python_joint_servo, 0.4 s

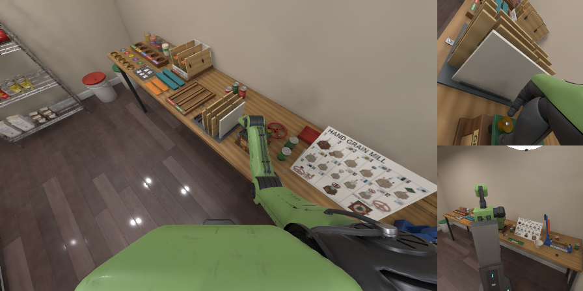R joints 27 -2 71 -59 -24, 643 -149 131, 8 -22 -97, 94 34 0, 19, tips 14 23 125, 15 70 125, 6 43 74, -10 40 66. Torso joints 922. Base. Head 0 58. Camera 119 0 803, 53 0 -85, 0 -100 0
arm.servo_j([0.465, -0.030, 1.241, -1.022, -0.418])
arm.gripper.move(0.019)
arm.move_thumb(0.014, 0.023, 0.125)
arm.move_index(0.015, 0.070, 0.125)
arm.move_middle(0.006, 0.043, 0.074)
arm.move_ring(-0.010, 0.040, 0.066)
torso.move(0.922)
base.move(0.000, 0.000, 0.000)
head.move(0.000, 1.011)

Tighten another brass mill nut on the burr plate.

arm.servo_j([0.408, -0.049, 1.293, -0.939, -0.716])
arm.gripper.move(0.018)
arm.move_thumb(0.014, 0.023, 0.124)
arm.move_index(0.016, 0.070, 0.125)
arm.move_middle(0.006, 0.044, 0.074)
arm.move_ring(-0.010, 0.041, 0.066)
